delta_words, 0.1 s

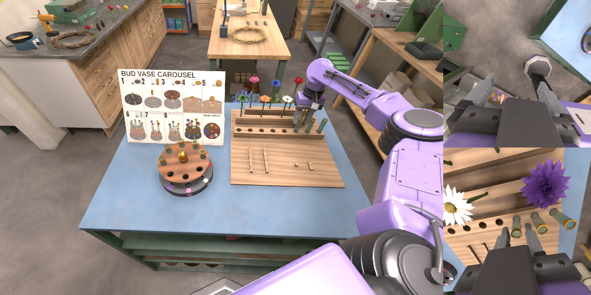R 328 531 599, -1 100 0, 100 0 -5, 34. L -543 193 49, 0 100 0, 92 0 38, 94. Base. Head -23 50. Camera 636, 0 76 65, 100 0 0

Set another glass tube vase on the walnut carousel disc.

R down 7 tipaway 0 L right 0 B500500500
